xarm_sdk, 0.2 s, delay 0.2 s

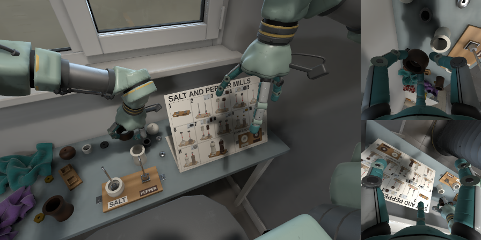R 336 -303 333, 0 0 -100, 0 100 0, 142, tips 0 -82 147, 71 41 147, -71 41 147. L 527 3 148, 29 25 -92, -69 -62 -38, 54, tips 0 29 147, 32 -20 146, -33 -19 146. Base. Head -21 44. Camera 102 -32 586, 67 -26 -70, -36 -93 0
right.set_servo_cartesian([336.2, -303.1, 333.0, 179.8, -0.1, 180.0])
right.set_gripper_position(850)
right.move_thumb(0.0, -81.8, 146.7)
right.move_index(70.7, 40.8, 146.7)
right.move_middle(-70.7, 40.8, 146.7)
left.set_servo_cartesian([526.5, 2.7, 148.3, -157.6, -0.5, -48.2])
left.set_gripper_position(321)
left.move_thumb(0.0, 28.5, 146.6)
left.move_index(32.3, -20.2, 146.1)
left.move_middle(-32.5, -19.3, 145.7)
base.move(0.0, 0.0, 0.0)
head.move(-21.0, 44.1)

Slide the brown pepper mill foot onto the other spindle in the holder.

right.set_servo_cartesian([336.3, -303.2, 332.9, 179.8, -0.2, 180.0])
left.set_servo_cartesian([420.8, -16.0, 202.8, -157.7, -0.2, -53.8])
left.set_gripper_position(230)
left.move_thumb(0.0, 28.2, 146.5)
left.move_index(23.5, -17.9, 144.2)
left.move_middle(-23.1, -17.3, 144.5)
base.move(0.1, 0.0, 0.0)
